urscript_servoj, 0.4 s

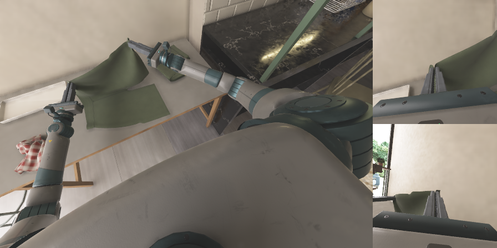R joints 41 31 -50 87 -165 -6 -145, 804 -75 282, 73 66 18, 67 -74 0, 4. L joints 21 34 -25 86 -56 0 94, 804 301 169, 95 -31 4, -31 -95 0, 6. Torso joints 693. Base. Head -28 65. Camera 110 -28 686, 37 -20 -91, -46 -89 0
servoj([0.7191, 0.5446, -0.8665, 1.5250, -2.8807, -0.0988, -2.5374]) # right
rq_move(248) # right
servoj([0.3719, 0.5931, -0.4445, 1.4953, -0.9762, -0.0010, 1.6485]) # left
rq_move(243) # left
set_torso([0.693])
set_base([0.000, 0.000, 0.0000])
set_head([-0.4808, 1.1312])

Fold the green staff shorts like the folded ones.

servoj([0.6890, 0.5472, -0.8497, 1.5558, -2.8615, -0.0885, -2.5744]) # right
rq_move(245) # right
servoj([0.3858, 0.6580, -0.5342, 1.5369, -0.9349, -0.0742, 1.6759]) # left
rq_move(242) # left
